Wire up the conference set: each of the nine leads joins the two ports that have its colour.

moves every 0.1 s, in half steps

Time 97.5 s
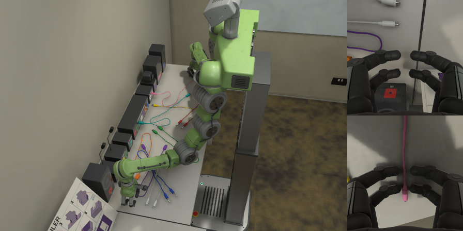C544 R527850711500600500423500563015t519485631i518515630m482515631r482484631e543775636 L436831448500600500477500403014t518515631i518485630m482485631r482515631e503785482

R502512499
hold
hold
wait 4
R503498496
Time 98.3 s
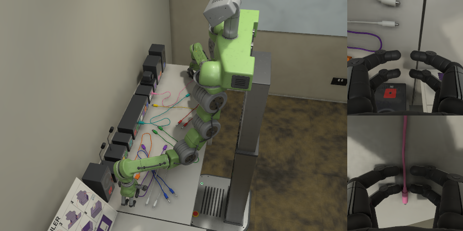C544 R527851711500600500423500563015t519485631i518515630m482515631r482485631e543776636 L436831448500600500477500403014t518515631i518485630m482485631r482515631e503785482

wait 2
R502498499
hold
Rt500505500i500495500m500495500r500505500
hold
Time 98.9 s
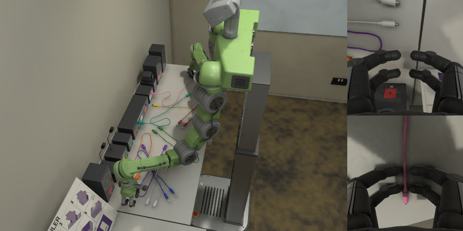C544 R527851711500600500423500563011t519487631i518514631m482513631r482486631e543776636 L436831448500600500477500403014t518515631i518485630m482485631r482515631e503785482

Ri500495500m500495500r500505500
Rt500504500i500495500m500495500r500505500
Ri500495500m500495500r500505500
Rt500504500i500495500m500499500r500501500
